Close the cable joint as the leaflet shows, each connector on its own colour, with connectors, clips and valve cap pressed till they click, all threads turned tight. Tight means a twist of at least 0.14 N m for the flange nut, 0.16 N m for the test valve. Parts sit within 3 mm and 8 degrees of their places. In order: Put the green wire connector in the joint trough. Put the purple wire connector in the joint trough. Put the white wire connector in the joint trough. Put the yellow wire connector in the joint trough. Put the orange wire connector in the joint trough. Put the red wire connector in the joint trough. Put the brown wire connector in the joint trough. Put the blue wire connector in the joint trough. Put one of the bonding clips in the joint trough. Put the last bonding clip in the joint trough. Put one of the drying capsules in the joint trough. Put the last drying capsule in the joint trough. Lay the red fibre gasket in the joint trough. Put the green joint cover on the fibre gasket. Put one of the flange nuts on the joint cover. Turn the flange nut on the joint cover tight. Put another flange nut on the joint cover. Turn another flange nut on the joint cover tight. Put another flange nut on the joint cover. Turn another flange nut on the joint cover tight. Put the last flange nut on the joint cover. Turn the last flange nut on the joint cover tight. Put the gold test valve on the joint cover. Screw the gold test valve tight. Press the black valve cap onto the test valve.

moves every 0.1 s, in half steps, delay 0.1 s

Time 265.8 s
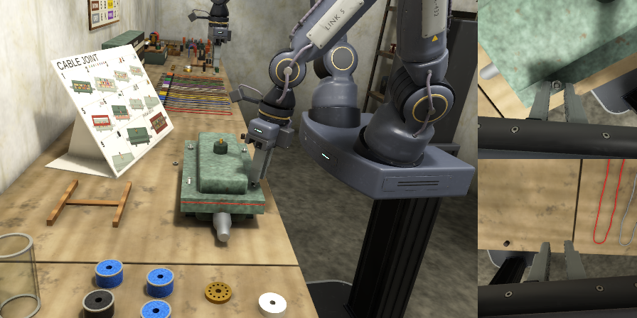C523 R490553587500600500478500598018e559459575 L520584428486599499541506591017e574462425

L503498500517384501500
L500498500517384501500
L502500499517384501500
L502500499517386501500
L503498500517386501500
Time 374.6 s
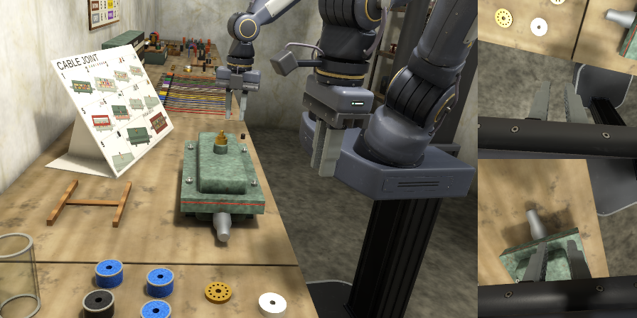C523 R509573498500600499599500485025e566463512 L538554376500600500478500598018e599462412

R521534611
R522536612
R521536611
R520536607
R520540607
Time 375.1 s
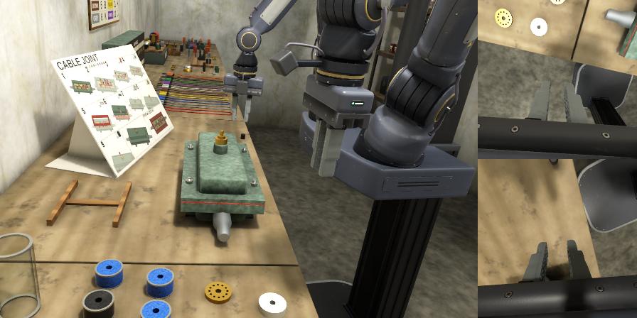C523 R514582526500600499599500485025e559459525 L538554376500600500478500598018e599462412

R519544605
R518548595
R515546576
R512540551
R506532529
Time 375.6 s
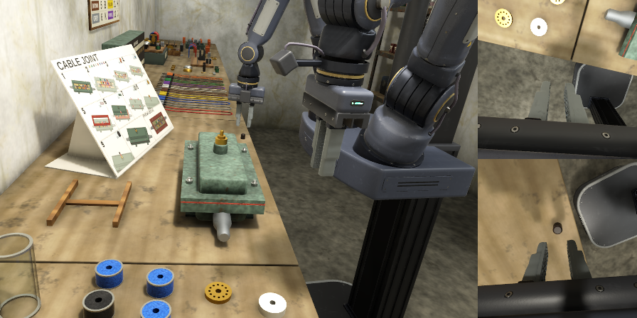C523 R518594550500600499599500485025e545462541 L538554376500600500478500598018e599462412

R503518510
hold
hold
hold
hold
hold
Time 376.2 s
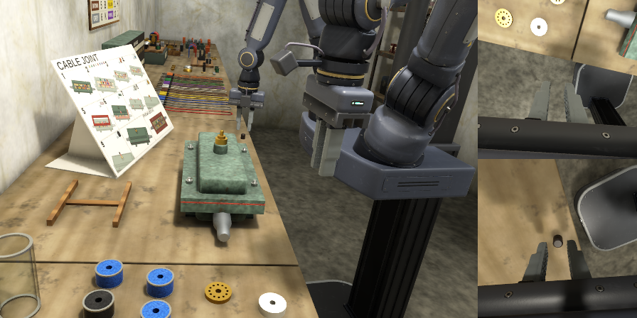C523 R518598552500600500599500485025e539464544 L538554376500600500478500598018e599462412

hold
R500500500
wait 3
R503508500
R503518500
R504524502
R501524502
R503520500
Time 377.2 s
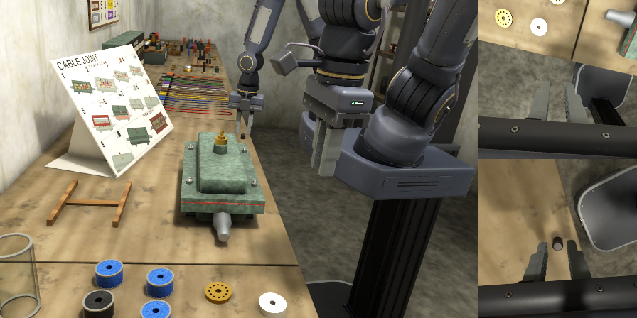C523 R518601551500600500599500485025e536467545 L538554376500600500478500598018e599462412

R501514502
R501506502
hold
hold
R503500500500500500481
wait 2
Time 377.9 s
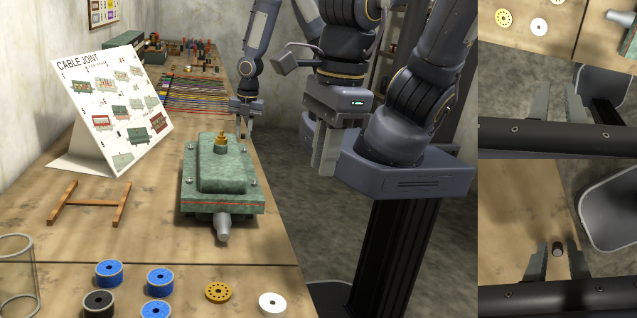C523 R518604551500600500599500485025e532469546 L538554376500600500478500598018e599462412

R501498502
hold
hold
hold
hold
R500482497
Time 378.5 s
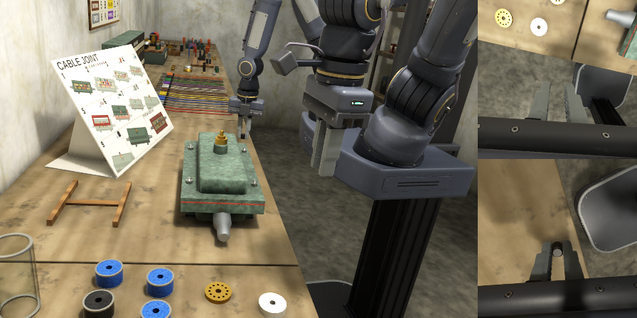C523 R518604551500600500599500485014e532469546 L538554376500600500478500598018e599462412

R499464490500496500500
R495448467500486500500
R492442441500478500500
R486444420500470500500
R484448408500466500500
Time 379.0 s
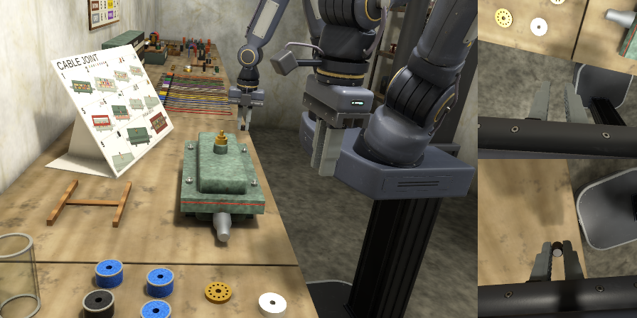C523 R517593542500600500600500497014e543463538 L538554376500600500478500598018e599462412

R483454404500464500500
R483456404500464500500
R483458404500462500500
R483460404500462500500
R484460401498464501500
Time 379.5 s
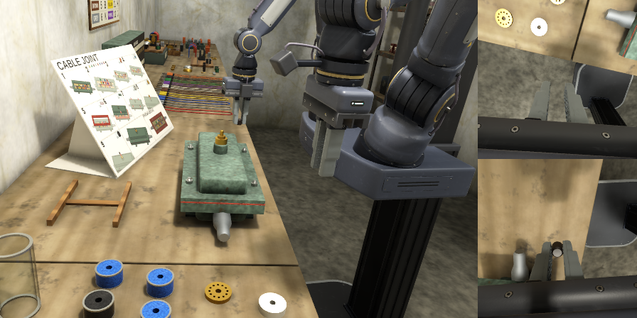C523 R512581517500600501595500530014e557459526 L538554376500600500478500598018e599462412

R484460398497462500500
R482462399499462498500
R482462402500462500500
R484462401498464501500
R485464402498464501500
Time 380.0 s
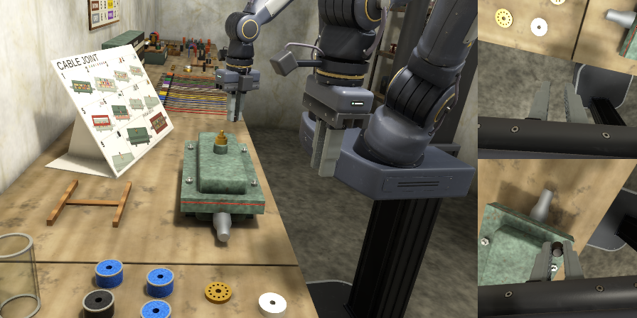C523 R507571490500600501580500560014e560461518 L538554376500600500478500598018e599462412

R484466401499462498500
R482466399499462498500
R482468402498462501500
R483472406498464501500
R485482418500468500500
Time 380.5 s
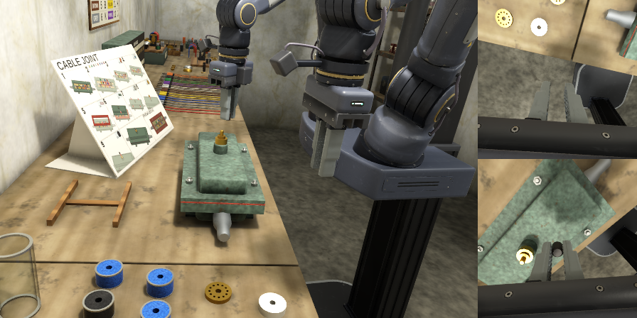C523 R503563463500600500555500584014e557467509 L538554376500600500478500598018e599462412

R489494435500474500500
R493506458498484501500
R499516480497492500500
R499514496
hold
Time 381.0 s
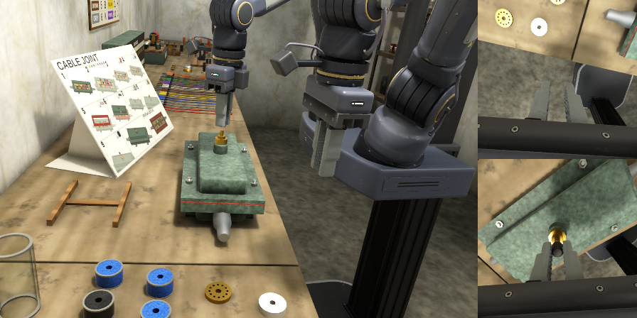C523 R500563450500600500540500592014e552474501 L538554376500600500478500598018e599462412

hold
R503498503
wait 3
R503498503
hold
hold
R501498504
hold
R503500503
R503506503
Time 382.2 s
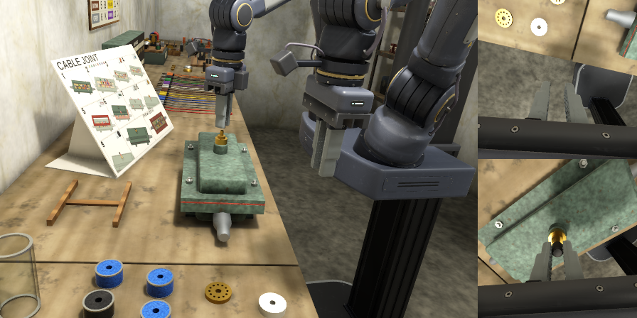C523 R500564450500600500540500592014e552474501 L538554376500600500478500598018e599462412

R503510503501494502500
R501508502501482502500
R501504502500472500500
R501500502498470501500
R501500504498468501500
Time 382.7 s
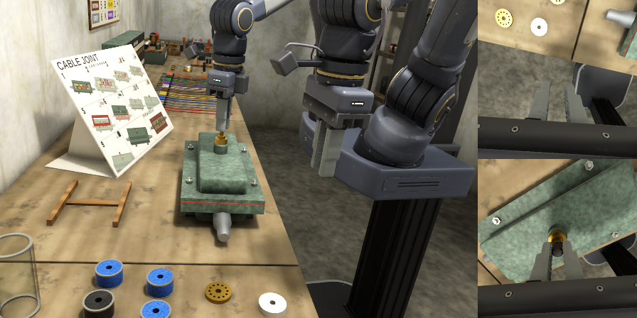C523 R500566450500600500530500596014e551475501 L538554376500600500478500598018e599462412

R503500503500466500500
R501500502500474500500
R501500502500488500500
hold
hold
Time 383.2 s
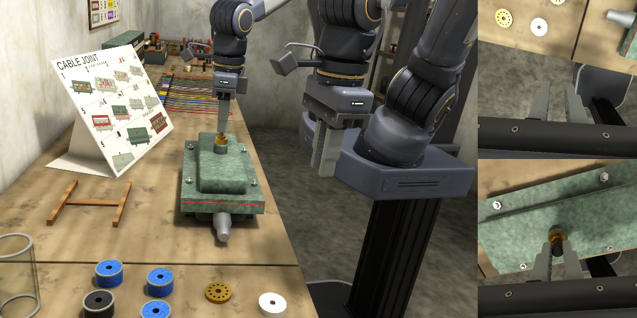C523 R500566450500600500506500600014e549475503 L538554376500600500478500598018e599462412

R503506503
R503514503
R503520503
R501520504
R503522503
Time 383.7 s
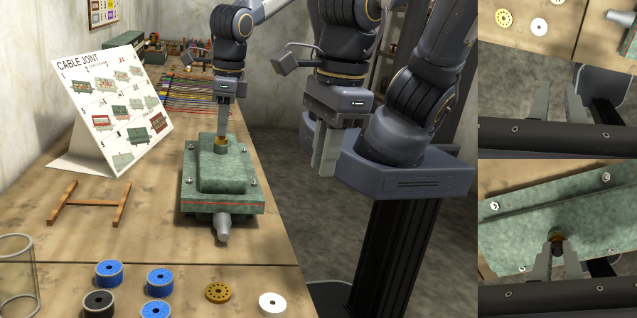C523 R500568450499600500507500600014e549475502 L538554376500600500478500598018e599461412

R503526503
R503528503
R503526503
R503516503
R503506503
R503498503
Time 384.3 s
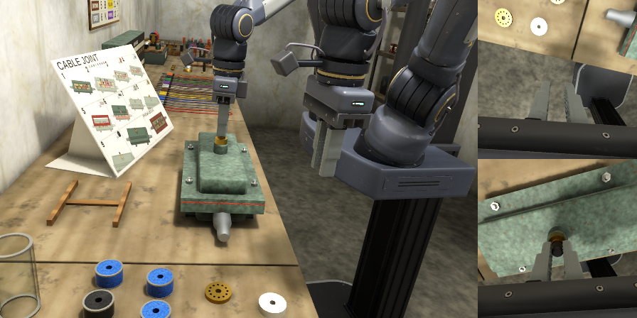C523 R500568450499600500507500600014e549475502 L538554376500600500478500598018e599462412

R503494503
R503492503
hold
hold
R503492503500498500510
R503492503500498500508
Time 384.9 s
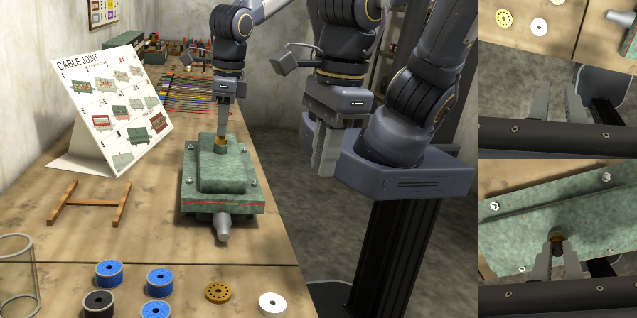C523 R500568450500600500507500600014e549475502 L538554376500600500478500598018e599462412

hold
hold
hold
hold
hold
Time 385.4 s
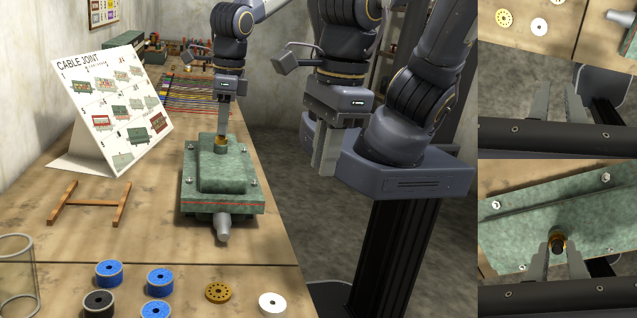C523 R501567450499600500506500600022e549475503 L538554376500600500478500598018e599461412

hold
hold
hold
R503486503
R503468503500500500540
R502444506500500500540
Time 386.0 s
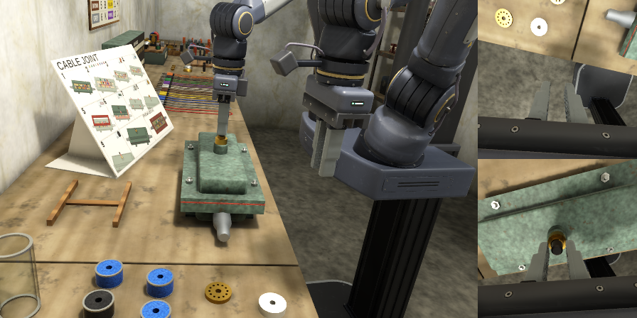C523 R501567450500600500506500600022e549475503 L538554376500600500478500598018e599462412

R508428512500502500540
R519422531500502500540
R532424549500500500540
R541432563500500500527
R542442567
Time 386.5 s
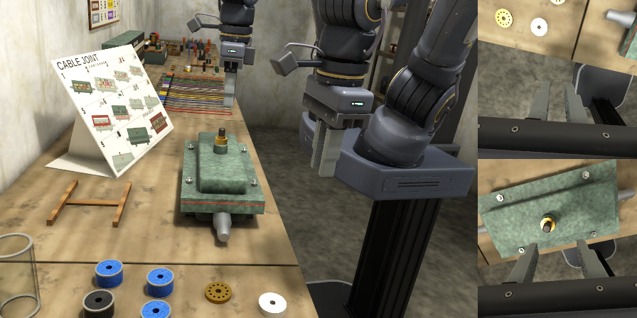C523 R504549456500600500506500600057e554466511 L538554376500600500478500598018e599462412

R541456563
R534470555
R525486539
R516500525
hold
